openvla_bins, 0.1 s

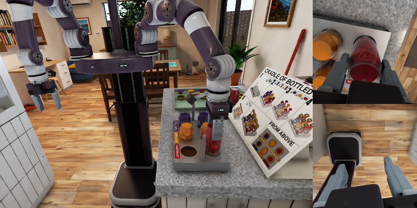R -481 15 758, 7 90 43, -99 11 -8, 67. L 201 94 583, 7 90 43, -7 43 -90, 57. Base. Camera 480, -6 -90 -43

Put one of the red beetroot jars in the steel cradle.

128 128 128 128 128 128 181 128 134 131 128 128 128 127 128 128 128
